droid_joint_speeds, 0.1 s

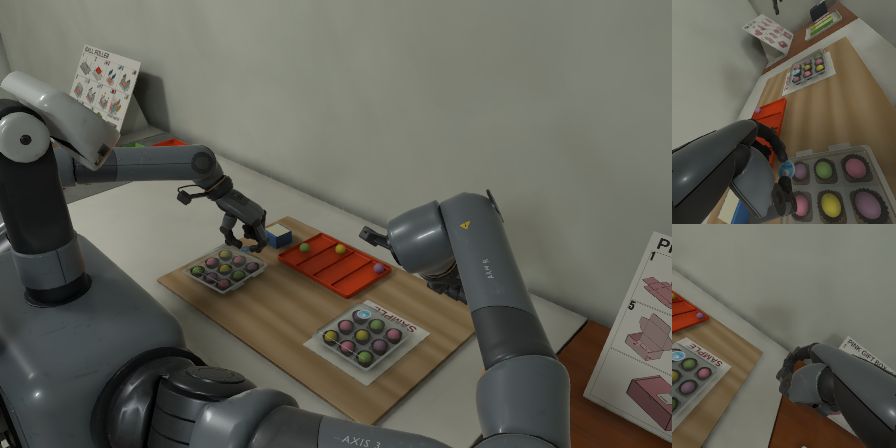R joints 60 88 -41 120 -106 69 -129, 524 -191 204, 9 5 -100, 100 2 9, 0, tips 35 77 94, 30 110 120, 6 40 64, -13 38 59. L joints 27 93 -30 110 113 -53 -37, 525 347 68, -1 2 -100, -58 82 2, 9, tips 17 -28 107, 25 -63 109, 6 -44 69, -13 -42 61. Torso joints 537. Camera -87 -590 750, 60 63 -49, 72 -69 -1

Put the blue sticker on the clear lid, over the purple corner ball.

[0.30, -0.63, -0.30, 0.06, -0.52, 0.19, 0.43, 1.00, 0.000, 0.000, 0.000, 0.000, 0.000, 0.000, 0.000, 0.000, 0.000, 0.000, 0.000, 0.000, -0.31, 0.07, 0.21, 0.14, -0.05, 0.16, 0.06, 0.93, 0.000, 0.000, 0.000, 0.000, 0.000, 0.000, 0.000, 0.000, 0.000, 0.000, 0.000, 0.000, 0.014]
